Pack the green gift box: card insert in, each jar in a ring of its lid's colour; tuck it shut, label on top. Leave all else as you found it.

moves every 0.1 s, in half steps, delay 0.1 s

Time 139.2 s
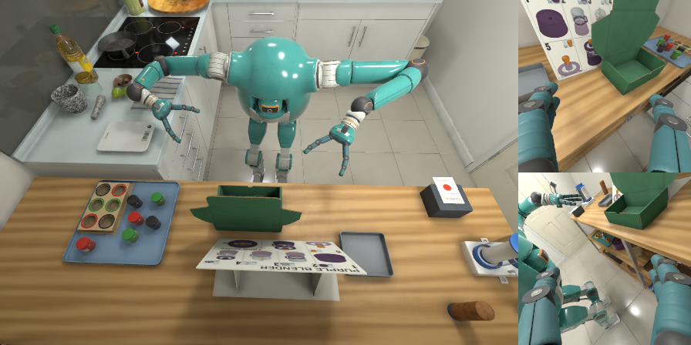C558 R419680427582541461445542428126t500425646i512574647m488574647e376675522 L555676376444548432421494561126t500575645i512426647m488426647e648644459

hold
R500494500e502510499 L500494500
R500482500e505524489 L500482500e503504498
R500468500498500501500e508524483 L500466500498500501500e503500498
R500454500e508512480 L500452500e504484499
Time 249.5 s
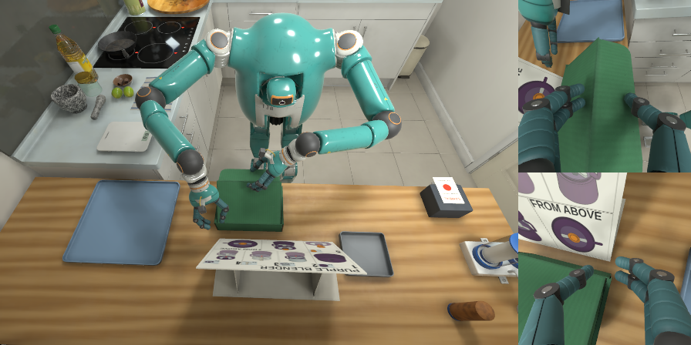C558 R461688322516591461403508477030t500476645i512523647m488522646e409634407 L490677360429570493503514599057t500538646i512464646m488464647e601646391

R537552494 L499522491476500500500
R528556503500502500500 L499526484483502499500
R518544512 L499526477494500502500
R511526517 L499528474504500499500t500498500
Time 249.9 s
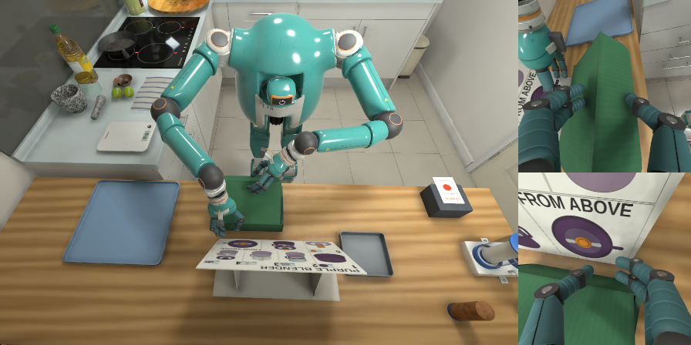C558 R471699320513593465402508483030t500476645i512523647m488522646e419639401 L490681358429568481504531595057t500538646i512464646m488464647e603648392

R503508512 L500530478507500500500
L499534484m500501499
R500502500 L499538496496500501500
L501536504488500501500t500498499
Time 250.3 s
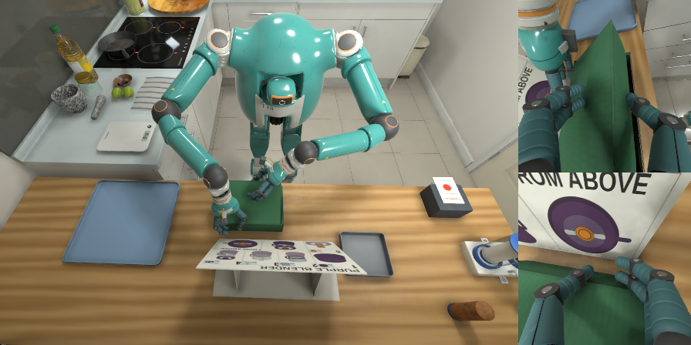C558 R472702322513593465402508483030t500476645i512523647m488522646e418641402 L490687354428568483504528596059t500539646i512464646m488463647e601650392

L501534509483498499500t500494499i500504500m500505500
R500500500 L502532513480498499500t500488498i500508499m500510499
L501522509t500481496i500512498m500516498
Lt500482497m500519498
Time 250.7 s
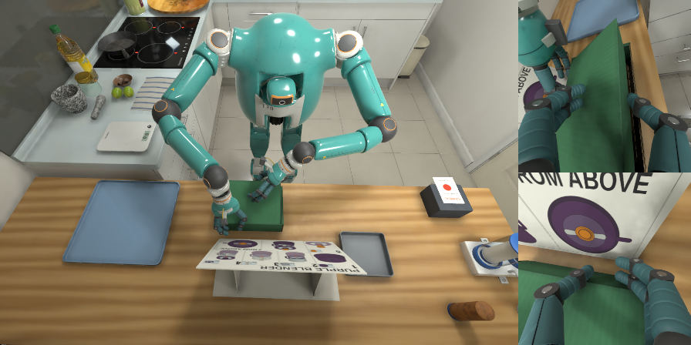C558 R472703322513593465402508483030t500476645i512523647m488522646e418641402 L490693356428565474504541591058t500539645i512467646m488460646e603655395

L500506500t500490499i500503500m500515499
Lt500499500i500497501m500511499
L501506502503500501500t500502500i500494501m500509499
Lt500503500i500494501m500508500
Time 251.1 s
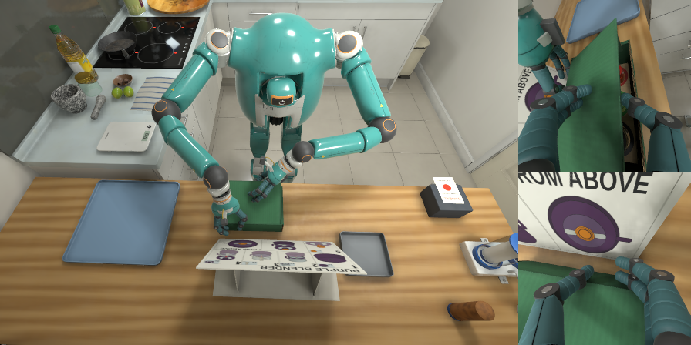C558 R472703322513593465402508483030t500476645i512523647m488522646e418641402 L490693356428564473504543590047t500531645i512474645m488461646e603656395

Lt500501500i500495501m500507500
Rm500501500 L500504500t500500501i500496501m500506500
L498504501t500499500i500498500m500505500
L492502510t500499500i500501500m500502500
